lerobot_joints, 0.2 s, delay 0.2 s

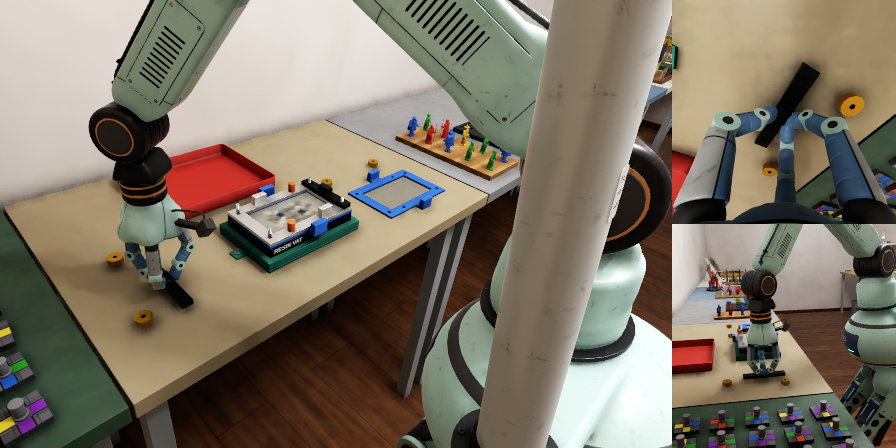R joints -30 41 97 -8 37 -54, 427 265 22, -2 -2 -100, -1 100 -2, 7, tips 0 -16 146, 5 8 142, -6 8 142. Torso joints 268. Base. Camera -133 478 509, 57 -61 -55, -69 -72 8
{"j1.pos": -30.4, "j2.pos": 41.0, "j3.pos": 96.6, "j4.pos": -7.6, "j5.pos": 37.3, "j6.pos": -54.1, "grip.pos": 5, "thumb_x.pos": 0.0, "thumb_y.pos": -16.3, "thumb_z.pos": 145.7, "index_x.pos": 4.8, "index_y.pos": 7.8, "index_z.pos": 142.3, "middle_x.pos": -5.5, "middle_y.pos": 7.7, "middle_z.pos": 141.8, "t1.pos": 267.9, "forward.pos": 0.0, "left.pos": 0.0, "turn_left.pos": 0.0}

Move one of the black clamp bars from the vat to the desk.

{"j1.pos": -30.3, "j2.pos": 41.4, "j3.pos": 96.6, "j4.pos": -7.7, "j5.pos": 36.8, "j6.pos": -54.1, "grip.pos": 4, "thumb_x.pos": 0.0, "thumb_y.pos": -17.9, "thumb_z.pos": 145.7, "index_x.pos": 5.4, "index_y.pos": 8.4, "index_z.pos": 142.4, "middle_x.pos": -6.1, "middle_y.pos": 8.2, "middle_z.pos": 142.0, "t1.pos": 267.9, "forward.pos": 0.0, "left.pos": 0.0, "turn_left.pos": 0.0}
